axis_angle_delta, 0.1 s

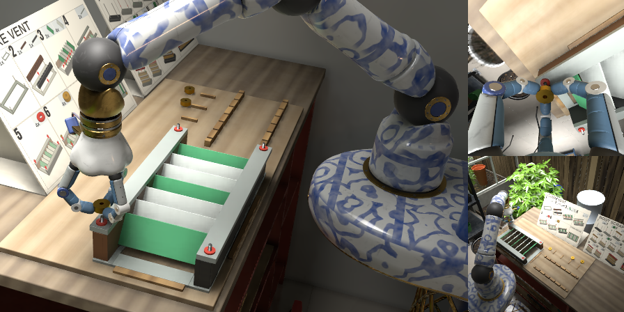R 520 357 104, 0 0 -100, -90 -45 0, 20, tips 0 -19 132, 15 8 131, -16 8 131. Camera 147 1092 707, 19 -84 -51, -96 -28 9

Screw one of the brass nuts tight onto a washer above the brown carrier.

position: 0.0 0.0 -0.7; gripper: 0.5; thumb: 0.0 0.8 -0.5; index: -1.0 -0.8 -0.7; middle: 1.0 -0.8 -0.7
